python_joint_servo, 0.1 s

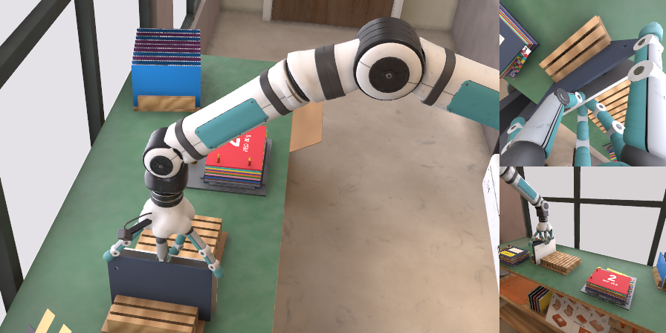R joints -5 64 64 0 51 92, 737 56 151, 1 0 -100, 4 -100 0, 2, tips 0 -7 145, 109 -36 133, 6 8 146, -6 8 147, -108 -35 133. Torso joints 841. Base. Camera 462 919 1076, 11 -78 -61, -98 -19 6
arm.servo_j([-0.079, 1.123, 1.121, 0.007, 0.890, 1.601])
arm.gripper.move(0.002)
arm.move_thumb(0.000, -0.007, 0.145)
arm.move_index(0.109, -0.036, 0.133)
arm.move_middle(0.006, 0.008, 0.146)
arm.move_ring(-0.006, 0.008, 0.147)
arm.move_little(-0.108, -0.035, 0.133)
torso.move(0.841)
base.move(0.000, 0.000, 0.000)

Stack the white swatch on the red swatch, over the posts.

arm.servo_j([-0.080, 1.110, 1.125, 0.002, 0.907, 1.609])
arm.gripper.move(0.008)
arm.move_thumb(0.000, 0.014, 0.130)
arm.move_index(0.102, -0.033, 0.139)
arm.move_middle(-0.007, -0.009, 0.132)
arm.move_ring(0.007, -0.010, 0.132)
arm.move_little(-0.102, -0.033, 0.138)
